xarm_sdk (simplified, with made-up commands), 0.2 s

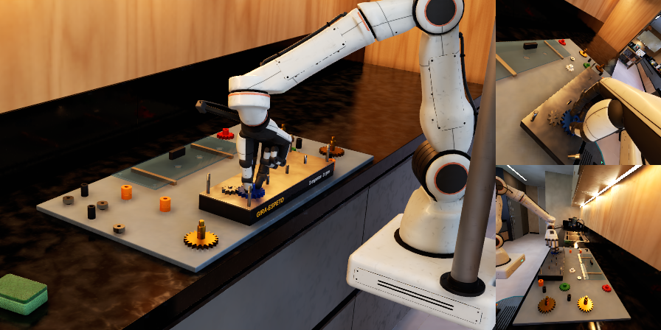R 475 127 87, 4 1 -100, 22 -98 0, 11, tips 21 50 177, 35 82 179, 8 82 177, -15 61 79, -31 60 72. Base. Camera -362 1471 736, 50 -79 -36, -83 -55 5
arm.set_servo_cartesian([475.4, 127.4, 87.5, 179.9, -2.1, 12.7])
arm.set_gripper_position(69)
arm.move_thumb(21.4, 49.6, 177.0)
arm.move_index(34.8, 82.3, 178.7)
arm.move_middle(8.3, 81.7, 177.5)
arm.move_ring(-14.7, 61.2, 79.1)
arm.move_little(-31.4, 59.8, 71.9)
base.move(0.0, 0.0, 0.0)

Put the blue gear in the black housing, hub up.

arm.set_servo_cartesian([475.3, 127.3, 91.8, 179.9, -2.1, 12.6])
arm.set_gripper_position(89)
arm.move_thumb(21.4, 47.6, 177.0)
arm.move_index(34.7, 83.9, 178.7)
arm.move_middle(8.3, 83.4, 177.4)
arm.move_ring(-14.6, 61.0, 79.0)
arm.move_little(-30.4, 59.4, 72.7)
base.move(0.0, -0.1, 0.0)
